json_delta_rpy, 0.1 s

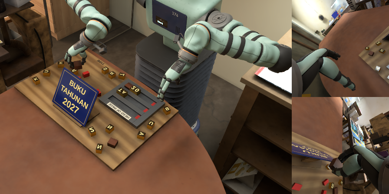R 530 -137 961, -14 -13 -98, 83 -55 -5, 25, tips 13 20 105, 18 57 105, 4 58 105. L 485 279 1070, 0 0 -100, -100 0 0, 81, tips 13 10 103, 18 -89 104, 3 -90 105. Base. Camera 1137 648 1771, -58 -41 -71, -64 76 9

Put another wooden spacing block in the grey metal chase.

{"right": {"position": {"x": -11.9, "y": 15.7, "z": -9.7}, "rotation": {"roll": 0.1, "pitch": 0.5, "yaw": 4.5}, "grip": 0.13}}
